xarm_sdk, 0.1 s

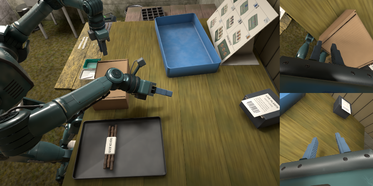R 711 -198 985, 85 -8 -51, 29 -74 61, 48. L 493 108 999, -5 -5 -100, 37 -93 2, 26. Base. Camera 583 -596 1515, 5 62 -78, 98 -18 -8
right.set_servo_cartesian([711.2, -197.8, 984.6, 130.0, -37.2, 57.4])
right.set_gripper_position(374)
left.set_servo_cartesian([493.4, 108.2, 999.5, 178.6, 3.7, 21.5])
left.set_gripper_position(202)
base.move(0.0, 0.0, 0.0)

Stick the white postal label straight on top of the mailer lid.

right.set_servo_cartesian([729.7, -223.8, 982.4, 124.8, -30.9, 66.3])
left.set_servo_cartesian([512.9, 109.4, 1000.4, 179.0, 4.6, 12.0])
base.move(0.0, -0.2, 0.0)
